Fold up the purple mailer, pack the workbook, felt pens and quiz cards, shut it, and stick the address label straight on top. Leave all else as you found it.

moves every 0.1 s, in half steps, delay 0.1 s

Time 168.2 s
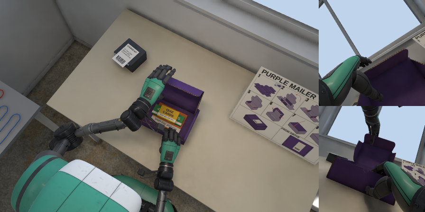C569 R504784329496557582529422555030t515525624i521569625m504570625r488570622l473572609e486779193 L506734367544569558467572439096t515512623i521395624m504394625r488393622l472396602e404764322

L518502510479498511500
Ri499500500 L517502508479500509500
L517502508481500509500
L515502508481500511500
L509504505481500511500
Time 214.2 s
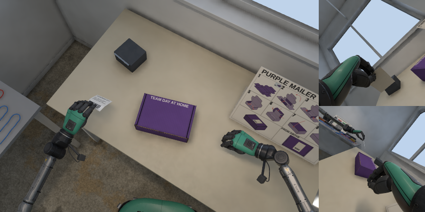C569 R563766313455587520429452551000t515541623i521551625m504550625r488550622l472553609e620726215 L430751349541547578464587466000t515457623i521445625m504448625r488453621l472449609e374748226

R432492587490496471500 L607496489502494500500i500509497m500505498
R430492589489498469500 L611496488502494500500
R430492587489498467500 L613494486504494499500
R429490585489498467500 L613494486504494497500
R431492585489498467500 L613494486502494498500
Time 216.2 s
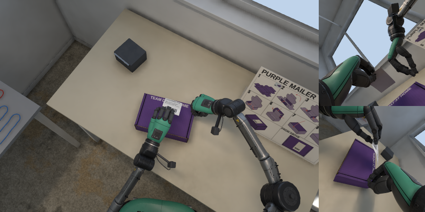C569 R536764347494600504414493551000t515541623i521551625m504550625r488550622l472553609e596732261 L508751341529541586471590467000t516458623i521446625m505448626r488453621l472449609e439786229

R481500507 L492566489492500503500
R481502507 L493554483486500504500
R479500507t501504499 L495546480482500505500
R479500507 L495540480479500507500
R481500507 L493538483477500507500
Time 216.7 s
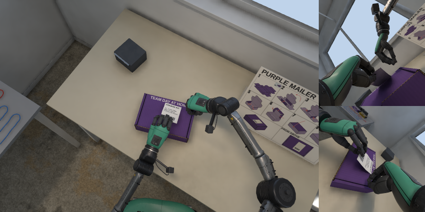C569 R531765348494600503414493551000t515541623i521551625m504550625r488550622l472553609e594732264 L506765338528549582469586459000t516458623i521446625m505448626r488453621l472449609e437786224

R488502504 L497526490482500505500
L499510496
R500500500 Lt501491497i499509496
hold
hold
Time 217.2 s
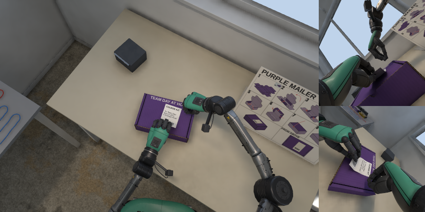C569 R529765349494600504414493551000t515541623i521551626m504550625r488550622l472553609e592732265 L506770335526559576466579450000t516458623i521446625m505448626r488453621l472449609e433786224

Rt500503499
hold
L500498500
hold
hold
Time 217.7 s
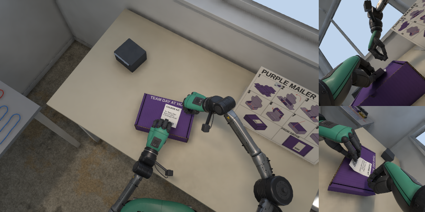C569 R529765349494600504414493551000t514541623i521551626m504550625r488550622l472553609e592732265 L506770336526559576466580450000t516458624i521447625m505448626r488453621l472449609e433786224

L500498500
hold
hold
L507500503500492500500
L515500504500486500500e554500480
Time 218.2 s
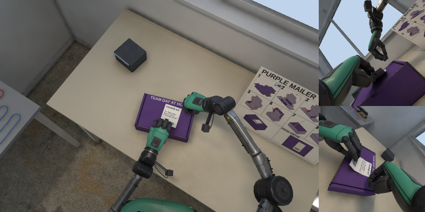C569 R529765349494600504414493551000t514541623i521551626m504550625r488550622l472553609e592732265 L506770336526559576466579450000t516458624i521447625m505448626r488453621l472449609e433786225

L514500502500488500500e544500484
hold
hold
hold
hold
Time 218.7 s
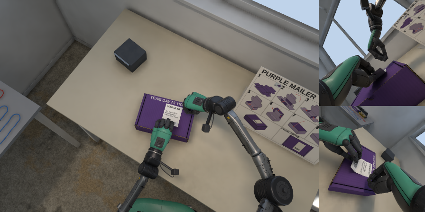C569 R529765349494600504414493551000t514541623i521551626m504550625r488550622l472553609e592732265 L508770336521559578470580448000t516458624i521447625m505448626r488453621l472449609e441786222

R471504508
R442510516
R426516519
R436516517
R455520513
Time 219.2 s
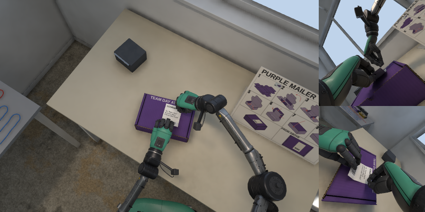C569 R520767352494600503414493551000t514541623i521551626m504550625r488550622l472553609e586733269 L508770336521559578470580448000t516458624i521447625m505448626r488453621l472449609e441786222

R475524506
R484528504
R486526502
R487516492 L500500502
R491512481t501508497i500495498m500499499 L501500504e491500509
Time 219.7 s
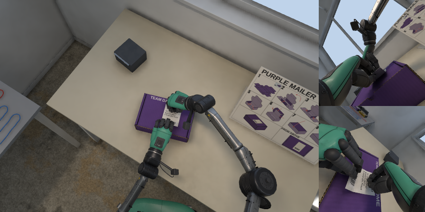C569 R512772354494600504414493551000t514541623i521551625m504549625r488550622l472553609e581734272 L508770336521559578470580448000t516458624i521447625m505449625r488453621l472449609e441786222

R490512475t504519493i499489496m500497498 Le486502514
R492514473t505528487i498484493m501494496 L501500504
R495512479i498485493 L500498502
hold
hold
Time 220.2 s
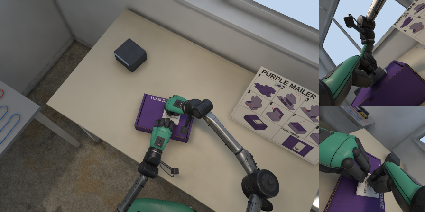C569 R510773349493600504414492551000t514546622i522549625m504550625r488550622l472553609e583736270 L508771337521560578470579447000t516459624i521447625m505449625r488452621l472449609e439786224

hold
hold
Rt505523488i499486493 L500500500500500500500
Rm500493497
Rt505522488m500494497
Rt506522487i504486494
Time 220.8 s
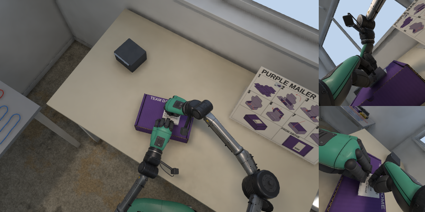C569 R510773348493600504414492551000t511546622i517551625m504551625r488550622l472553609e584736270 L508770337521560577470579447000t516459624i521447625m505449625r488452621l472449609e439786224

Rt506521487m500494497 Lt501488496m500504498
Rt505519488i501487494
Rt502513491i497496498 L500502502
Rt501508494
Rt501504498i498499499m501498499 Lt500492497i499506497m500503498
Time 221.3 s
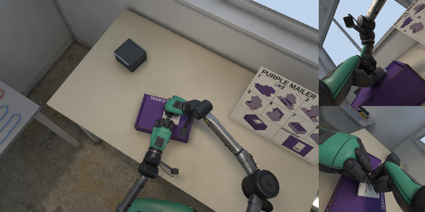C569 R510773349493600504414492551000t514557615i524543622m503549623r488550622l472553609e583736270 L508771337521560577470579447000t516459624i521446625m504449626r488452621l472449609e439786224

Rt500496502i499503501m501500500 Lt500498499i500502499m500501499
Rt499489505i500506502m501502501 Lt500501500i500499500m500499500r500499500l500499500
Rt498485507i500508503m500503502 Lt500502500i500499500m500499500r500498500l500498500
Ri501507503 Lt500502500i500498500m500498500r500497500l500497500
Rt498486506 Lt500503500i500498500m500497500r500497500l500497500
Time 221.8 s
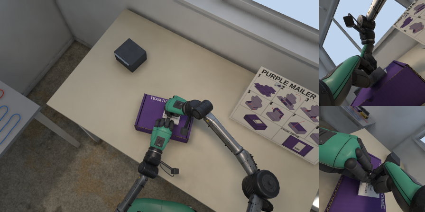C569 R510773349494600504414492551000t514554617i523547623m503550624r488550622l472553609e584736270 L508770337521560578470579447000t516460624i521444625m504447626r488451621l472448609e439786224

Rt497486505i502506503 Lt500507500i500494500m500492500r500492500l500492500
Rt497486504 Lt500513501i500491501m500489500r500488500l500490500
Ri503506503 Lt499515501i500494501l500491500
Rt496486504 Lt499515501i500497500r499491501l500492500
Rt496487504i503507502 Lt499512502i500499500
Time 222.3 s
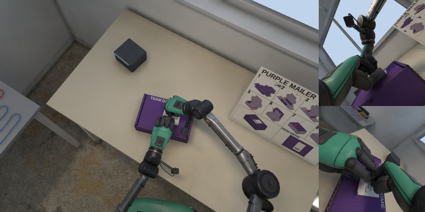C569 R510773349493600504414492551000t514553617i523546624m503549624r488550622l472553609e584736270 L508770337521560578470579447019t516470624i521436626m504436626r488438621l472437609e439786224

Lt500500501
Lt500496500
Lt500496500
Rt496489504
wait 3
Rt496489503
hold
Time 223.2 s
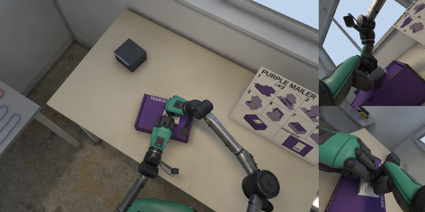C569 R510773349494600504414492551000t514551616i524546624m503548624r488550622l472553609e584736270 L508771337521560578470579447021t515471625i521435625m504435626r487435622l472433609e439786224

L500502502502500500500
hold
hold
Rt495482505i503509503m500505503
hold
